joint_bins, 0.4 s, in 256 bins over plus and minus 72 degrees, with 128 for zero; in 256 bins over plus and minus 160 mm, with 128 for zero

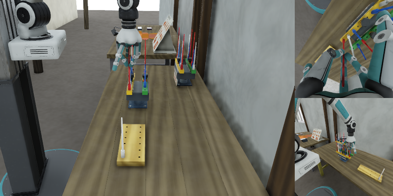R joints 29 18 115 0 46 -9, 470 -227 243, 0 0 -100, 94 -34 0, 4, tips 0 -10 148, 105 -34 135, 6 8 147, -6 8 147, -105 -34 136. Torso joints 714. Base. Camera 361 -1269 561, 16 89 -42, 98 -17 2

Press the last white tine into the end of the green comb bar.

128 117 122 128 145 128 21 128 124 128 128 128 128 131 131 128 125 131 128 128 128 128 128 128 128 128
